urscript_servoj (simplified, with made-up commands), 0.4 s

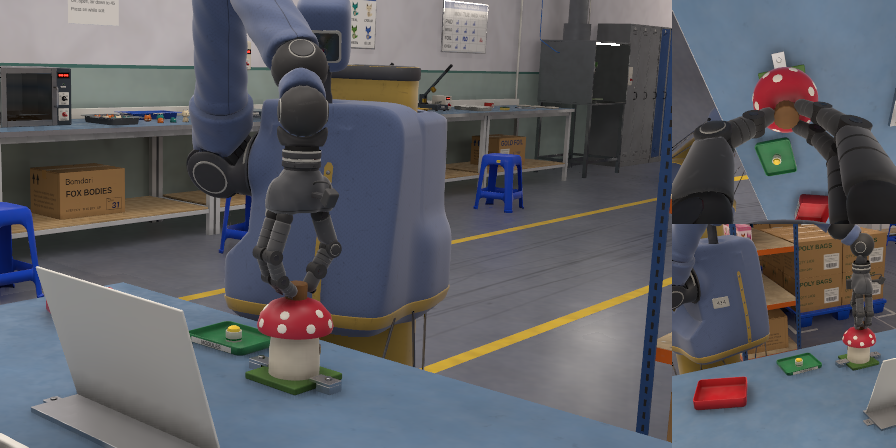R joints 152 -13 -136 101 -17 48 -117, 630 233 958, 1 0 -100, 86 -52 0, 22, tips 0 -22 175, 15 22 178, -15 22 177. Torso joints 458. Camera 1955 883 1309, -90 -40 -17, -41 91 3
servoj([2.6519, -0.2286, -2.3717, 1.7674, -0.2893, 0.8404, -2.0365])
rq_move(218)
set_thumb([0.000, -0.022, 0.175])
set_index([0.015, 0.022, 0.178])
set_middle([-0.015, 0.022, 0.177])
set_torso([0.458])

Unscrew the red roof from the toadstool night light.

servoj([2.6283, -0.2067, -2.3414, 1.7704, -0.3489, 0.8312, -2.3229])
rq_move(206)
set_thumb([0.000, -0.027, 0.176])
set_index([0.015, 0.026, 0.178])
set_middle([-0.015, 0.026, 0.178])
